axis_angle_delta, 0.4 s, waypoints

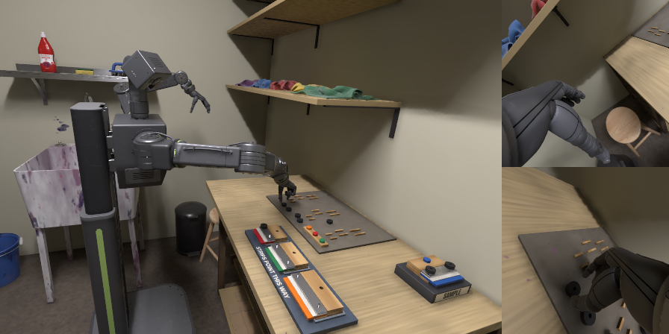R 640 -109 46, 0 -1 -100, 94 34 0, 22, tips 13 16 105, 13 63 105, 5 36 62, -8 34 55, -18 33 50. L 378 449 372, 0 0 -100, -100 0 0, 81, tips 13 10 103, 18 -89 104, 3 -90 105, -11 -90 102, -24 -88 86. Base. Camera 27 -1065 559, 39 87 -31, 92 -40 6

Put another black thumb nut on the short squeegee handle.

right position: 0.0 0.1 -2.1; rotation: 0.96 0.27 0.00 0.7; gripper: 2.2; thumb: 0.0 0.0 0.0; middle: 0.0 0.0 0.0; ring: 0.0 0.0 0.0; little: 0.0 0.0 0.0
left position: 0.0 0.0 0.0; rotation: 1.00 -0.08 -0.03 0.1
